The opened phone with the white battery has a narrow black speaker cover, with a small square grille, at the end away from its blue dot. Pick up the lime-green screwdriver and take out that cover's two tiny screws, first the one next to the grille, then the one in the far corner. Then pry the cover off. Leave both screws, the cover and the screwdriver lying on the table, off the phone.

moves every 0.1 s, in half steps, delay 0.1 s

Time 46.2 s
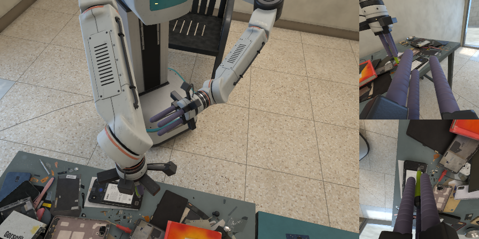C553 R480663311500600500570500429013e455565401 L490652355422500437438497578038e588612471

R499498504502592499500e546516504
R501498504500594500500e569520510
R503496503501596502500e574530513
R501496504501596502500e568538509
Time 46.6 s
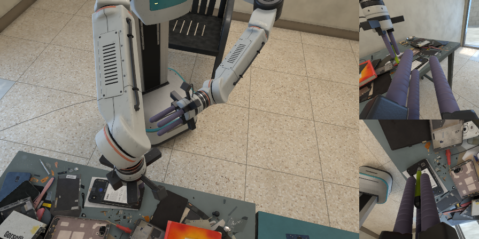C553 R480663311501600500506500400013e465566403 L490652354422500438438497578038e587612471

R499498504500594500500e559540507
R499498504500590500500e551544506
R501498504500580500500e539542504
R503498503500546500500
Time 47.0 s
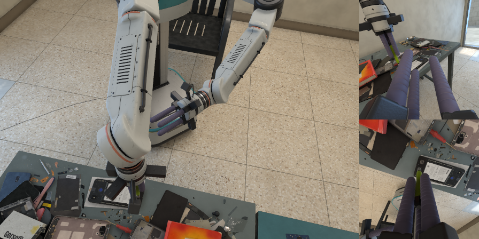C553 R480663311500600500439500421013e479572406 L490652355422500438438497578038e588612471

R501498502500514500500
hold
hold
hold
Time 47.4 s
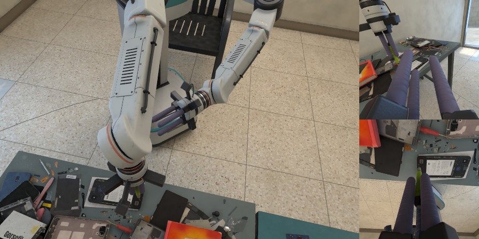C553 R480663310500600500424500436013e481574407 L490652354422500437438497578038e587612471

hold
R499496504
hold
R499496504
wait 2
R501500504
R504504505
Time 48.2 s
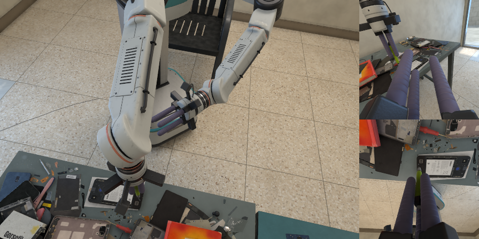C553 R480663311500600500424500435013e481574407 L490652355422500438438497578038e587612471

R504506505
R501504504
R501504504
R501508502500494500500
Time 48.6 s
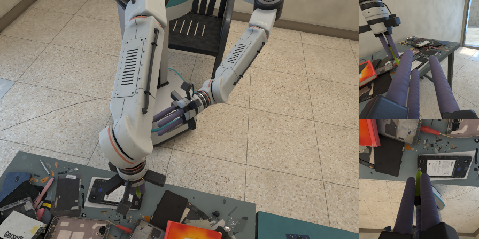C553 R481664311500600500424500435013e481575407 L490652355422500437438497578038e587612471

R499508503500464500500e485504492
R499508503500430500500e462486488
R499508503500412500500e446478483
R499508503499404498500e439480481
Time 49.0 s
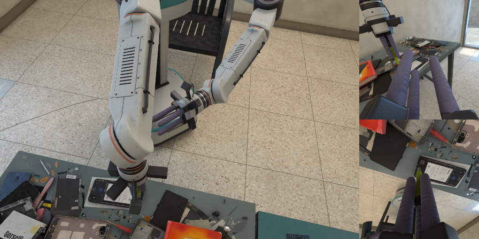C553 R481664311499600500452500413013e478572406 L490652355422500437438497578038e587612471

R499508504499404498500e434486478
R499508504500406500500e429494478
R501508504500408500500e438504479
R499508504502410499500
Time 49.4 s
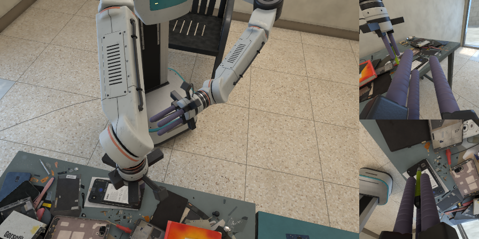C553 R480664311499600499521499402013e464566403 L490652355422500437437497578038e587612471

R499508504502410499500
R499508504500410500500
R499508504500410500500
R499508504500410500500
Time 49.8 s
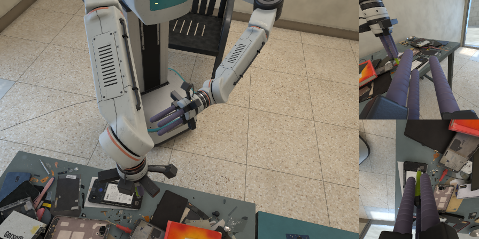C553 R481664311500600499578500437013e457566401 L490652355422500437437497578038e587612471

R497508505502410499500
R499508504502412499500
R499508504500410500500
R499508504500410500500
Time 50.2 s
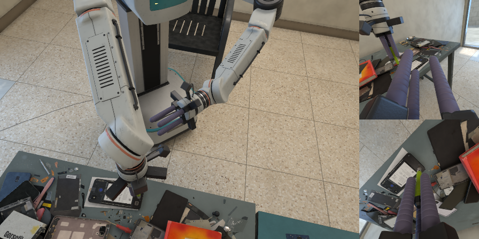C553 R481664310500600499600500500013e452567400 L490652355422500438438497578038e587612471

R497508505500410500500
R497508505502410499500
R497508505503410501500
R500508506501410502500
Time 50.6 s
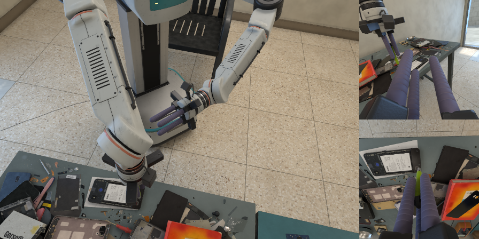C553 R480664310500600500577500563013e447568398 L490652355422500437438497578038e587612471

R500508506500410500500
R497506505500410500500e477524489
R497506505500410500500
R497508505501410502500
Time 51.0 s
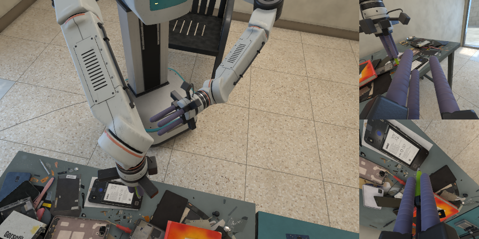C553 R481664311500600499520501598013e442570397 L490652355422500437438497578038e587612471

R499508504501410502500
R499506504501410502500
R497508505500410500500
R497508505500410500500
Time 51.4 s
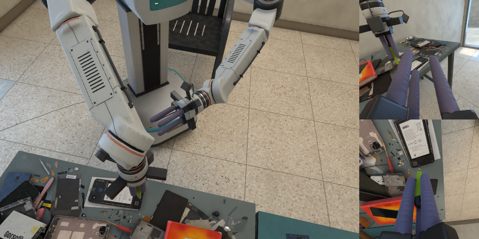C553 R481664311500600499454501589013e438572396 L490652355422500437438497578038e587612471

R497506505501410502500
R497506505501410502500
R497508505503410501500e489532493
R497508505501414502500e486538490
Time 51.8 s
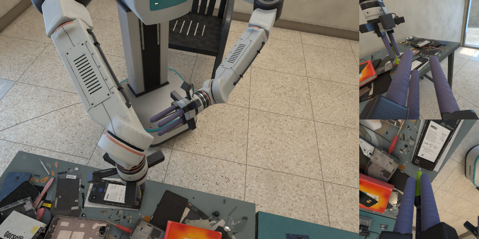C553 R481664311500600499408501540013e434575395 L490652355422500437438497578038e587612471

R497506505500418500500e487532492
R497506505500418500500
R499508503500416500500
R499508504501418502500
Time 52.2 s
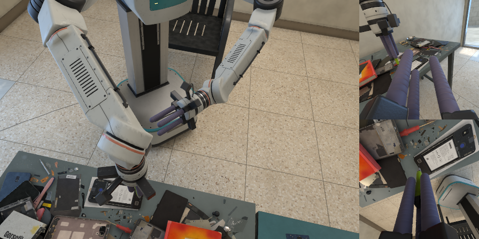C553 R480664311500600499403500477013e430579394 L490652355422500437438497578038e587612471

R499506504501444502500
R499506504500478500500
hold
R499506504500498500500
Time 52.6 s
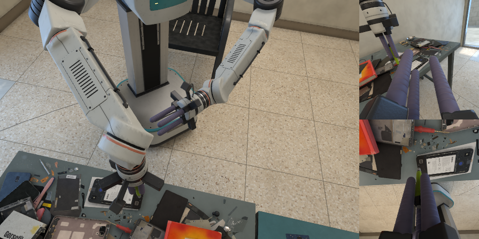C553 R480664311500600500415500447013e430581394 L490652355422500437438497578038e587612471

hold
hold
R499498503
R499490504500502500500
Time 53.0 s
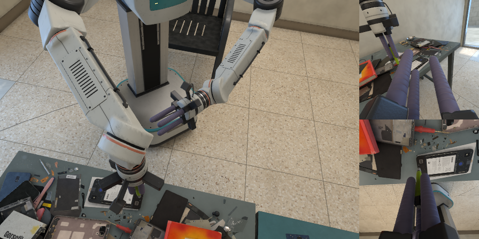C553 R480664311500600500415500447013e429581394 L490652355422500437438497578038e587612471

R499486504500530500500
R499488504500564500500
R501492504500580500500e518498498
R501496504500584500500e516500499
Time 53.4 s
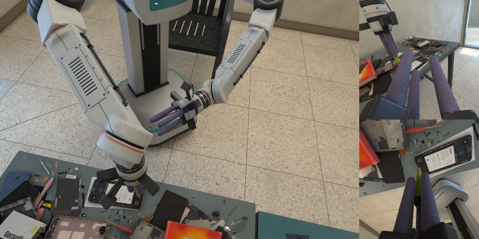C553 R480663311500600500403500476013e430579394 L490652355422500437438497578038e588612471

R499498503500586500500
R501498502500586500500
R501496504500588500500
R499496504500588500500
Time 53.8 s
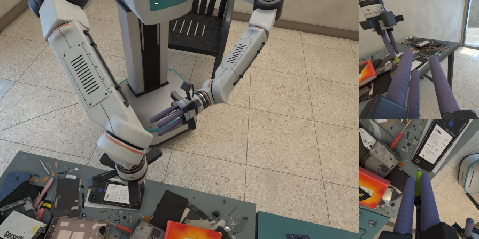C553 R480663311500600500409500541013e432576395 L490652354422500438438497578038e588612471

R501496504499588498500
R499498504500588500500
R499496504500588500500
R501496504500588500500e521502499
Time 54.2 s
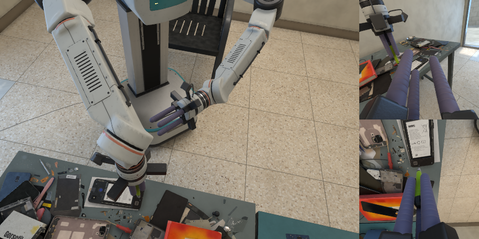C553 R480663311500600500455500589013e436573396 L490652355422500438438497578038e588612471

R501496504502588499500
R499498503502588499500
R501496504500590500500
R501496504498590501500
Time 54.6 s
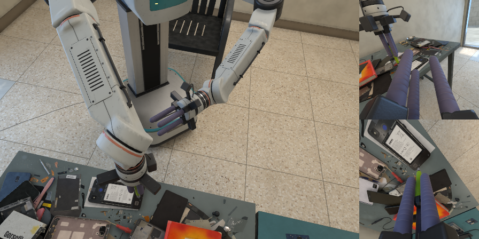C553 R480663311500600500521500598013e439571397 L490652354422500437438497578038e588612471

R499496504500588500500
R499498504500588500500
R499498503500588500500
R501496504500588500500
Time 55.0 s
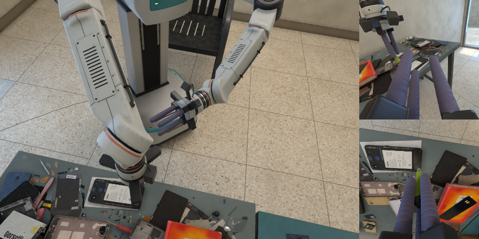C553 R480663311500600500579500562013e444568398 L490652355422500437438497578038e588612472

R501496504500588500500
R499496504500588500500
R499496504500588500500
R501496504500588500500e519508500
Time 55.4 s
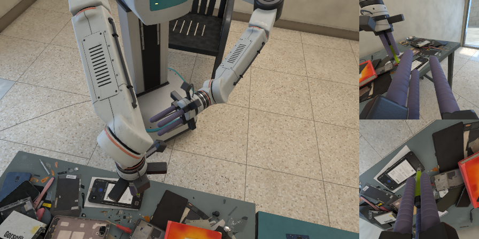C553 R480663311500600500600500499013e450566399 L490652355422500437438497578038e588612471

R501498504500588500500
R499498503500590500500
R501496502500588500500
R501496504500588500500
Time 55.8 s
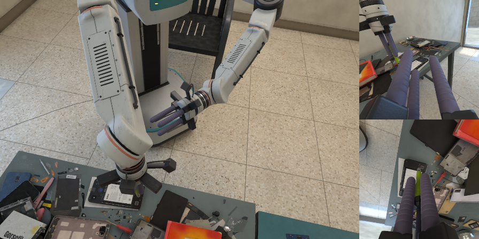C553 R480663311500600500577500436013e454565400 L490652354422500438438497578038e588612471

R501498504500588500500
R499498504500588500500e540512506
R499498504500588500500e558516510
R499498504500590500500e569524510
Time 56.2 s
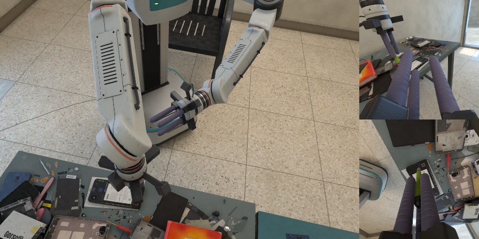C553 R480663311501600500519500402013e460565402 L490652354422500437438497578038e588612471

R501496504501592502500e569534510
R501496504501594502500e562540509
R501498504500592500500e553542507
R499498504500588500500e546546504
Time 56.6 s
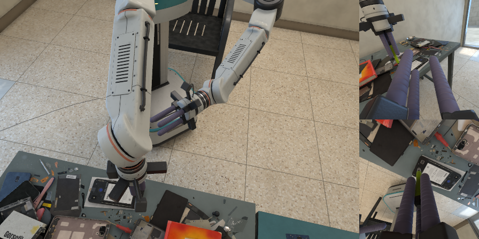C553 R480663311500600500450500413013e475569405 L490652355422500438438497578038e588612471

R501498504500558500500
hold
R499496503500504500500
hold
